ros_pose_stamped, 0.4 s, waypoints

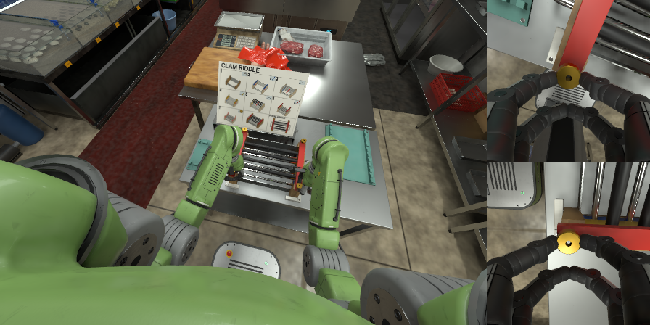R 427 -162 121, 0 0 -100, 100 6 0, 18, tips 18 -17 146, 18 17 146, -18 5 141, -18 -5 142. L 409 136 121, 0 0 -100, 32 -95 0, 18, tips 19 16 146, 18 -18 146, -18 -6 142, -18 4 142. Base. Head 13 60. Camera 97 14 802, 49 11 -87, 23 -97 0
right_pose: {position: {x: 0.4266, y: -0.1625, z: 0.1215}, orientation: {x: 0.684, y: 0.730, z: 0.000, w: 0.000}}
right_gripper: {position: 0.0177}
right_thumb: {thumb_x: 0.0178, thumb_y: -0.0166, thumb_z: 0.1458}
right_index: {index_x: 0.0184, index_y: 0.0171, index_z: 0.1461}
right_middle: {middle_x: -0.0184, middle_y: 0.0054, middle_z: 0.1413}
right_ring: {ring_x: -0.0184, ring_y: -0.0046, ring_z: 0.1415}
left_pose: {position: {x: 0.4086, y: 0.1362, z: 0.1214}, orientation: {x: -0.987, y: -0.163, z: 0.001, w: 0.001}}
left_gripper: {position: 0.0179}
left_thumb: {thumb_x: 0.0187, thumb_y: 0.0161, thumb_z: 0.1458}
left_index: {index_x: 0.0184, index_y: -0.0177, index_z: 0.1464}
left_middle: {middle_x: -0.0184, middle_y: -0.0059, middle_z: 0.1417}
left_ring: {ring_x: -0.0184, ring_y: 0.0041, ring_z: 0.1415}
base: {forward: 0.0000, left: 0.0000, turn_left: 0.000}
head: {pan: 0.228, tilt: 1.045}

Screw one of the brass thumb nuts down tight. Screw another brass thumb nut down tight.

right_pose: {position: {x: 0.4247, y: -0.1629, z: 0.1220}, orientation: {x: 0.721, y: 0.693, z: 0.000, w: 0.001}}
right_gripper: {position: 0.0030}
right_thumb: {thumb_x: 0.0185, thumb_y: 0.0094, thumb_z: 0.1328}
right_index: {index_x: 0.0184, index_y: -0.0206, index_z: 0.1248}
right_middle: {middle_x: -0.0184, middle_y: -0.0169, middle_z: 0.1280}
right_ring: {ring_x: -0.0184, ring_y: 0.0177, ring_z: 0.1281}
left_pose: {position: {x: 0.4097, y: 0.1387, z: 0.1231}, orientation: {x: -0.994, y: -0.110, z: 0.000, w: 0.001}}
left_gripper: {position: 0.0022}
left_thumb: {thumb_x: 0.0182, thumb_y: -0.0100, thumb_z: 0.1329}
left_index: {index_x: 0.0184, index_y: 0.0204, index_z: 0.1253}
left_middle: {middle_x: -0.0184, middle_y: 0.0172, middle_z: 0.1281}
left_ring: {ring_x: -0.0184, ring_y: -0.0185, ring_z: 0.1278}
base: {forward: 0.0001, left: -0.0001, turn_left: 0.000}
head: {pan: 0.226, tilt: 1.042}
